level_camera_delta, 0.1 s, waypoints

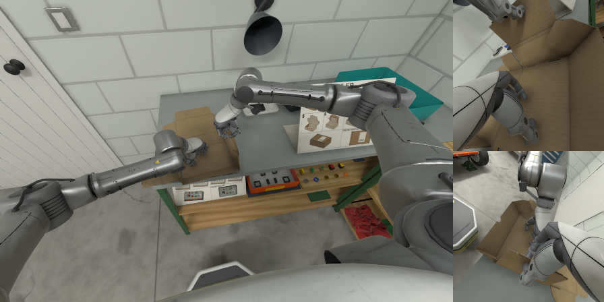R 14 527 497, 21 98 3, -96 21 -17, 0, tips 17 33 122, 21 46 120, 7 49 68, -11 46 60. L -121 656 480, 1 100 1, -59 2 -81, 28, tips 15 -20 122, 16 -82 123, 7 -47 80, -11 -43 72. Base. Head -13 51. Camera 1442, 0 78 63, 100 0 0

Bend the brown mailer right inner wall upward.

R520500510498500512500t501518493i504485487m500500500r500500500 L498514496498501501505t499503502i500495503m500500501r500500500 B500501500 E503499
